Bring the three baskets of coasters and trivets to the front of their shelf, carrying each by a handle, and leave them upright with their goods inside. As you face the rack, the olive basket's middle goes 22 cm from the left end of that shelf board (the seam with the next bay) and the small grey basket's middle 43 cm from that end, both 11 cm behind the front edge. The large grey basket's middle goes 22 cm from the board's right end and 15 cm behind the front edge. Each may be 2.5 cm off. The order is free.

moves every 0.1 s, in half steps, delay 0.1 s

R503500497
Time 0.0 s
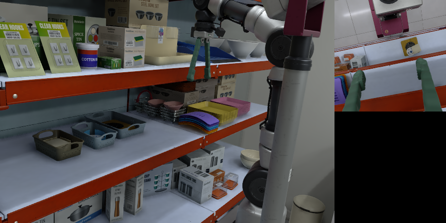C515 R531544534501600500436500423096e589508472

R503502497
R503510497e455512525
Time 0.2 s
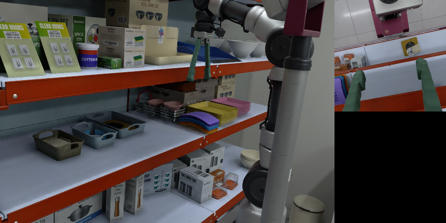C515 R531544534501600500436500423096e589508472

R503522497e453526524
R501534496e452540523
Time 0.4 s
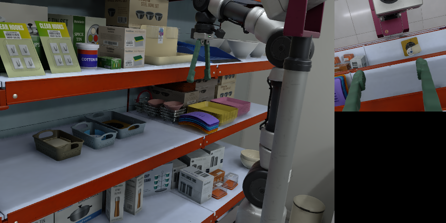C515 R531546534501600500436500423096e590509472

R503542497e455546527
R501546496e459546526
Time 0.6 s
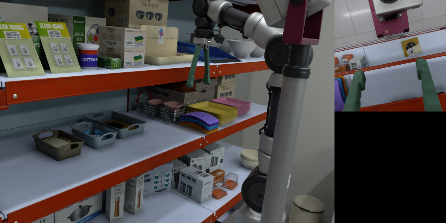C515 R531551534501600500436500423096e589512471

R503548497e459544522
R503544497e457542521
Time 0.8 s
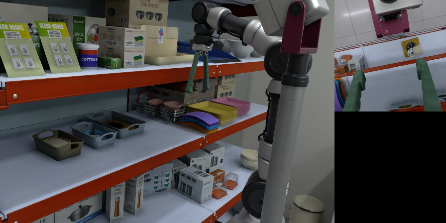C515 R531556534501600500436500423096e590517472

R503536497e453540524
R503536497e453540524
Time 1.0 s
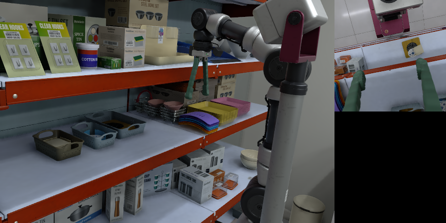C515 R531561534501600500436500423096e590522472

R503540497e456542523
R501538496e457542525
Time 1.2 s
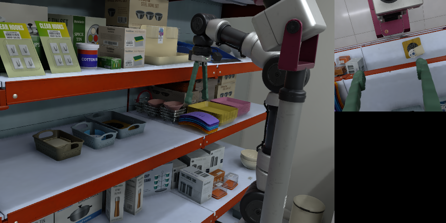C515 R531565534501600500436500423096e590526471

R503536497e457542525
R503536497e456542523
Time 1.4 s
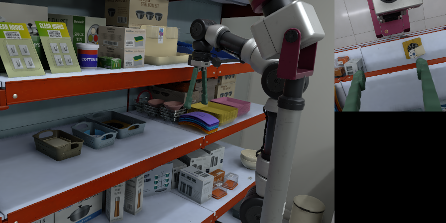C515 R531570534501600500436500423096e590530472

R503536497e455542520
R501538496e457542521
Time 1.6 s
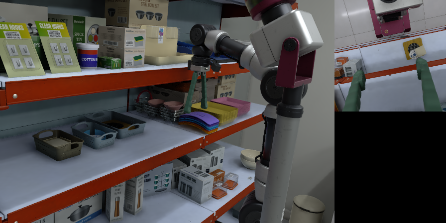C515 R531574534501600500436500423096e590535472

R503540497e458542523
R503540497e459542522
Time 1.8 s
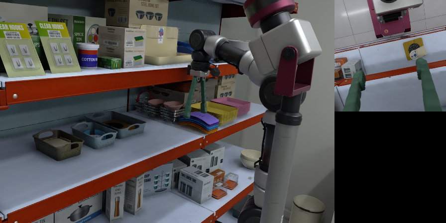C515 R531578534501600500436500423096e589539472

R503538497e457542521
R501540496e457542521
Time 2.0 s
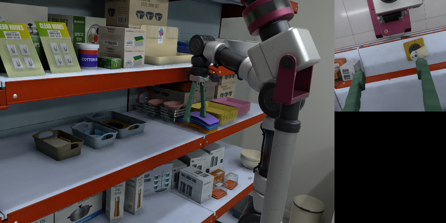C515 R532583534501600500436500423096e589544472

R501540496e458542523
R503538497e460542524
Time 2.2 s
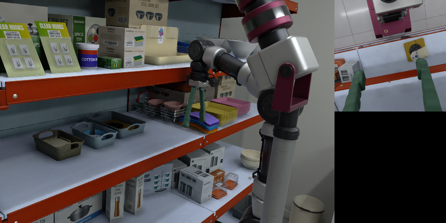C515 R531587534501600500436500423096e589548472

R503532497e458542523
R503524497e453540524
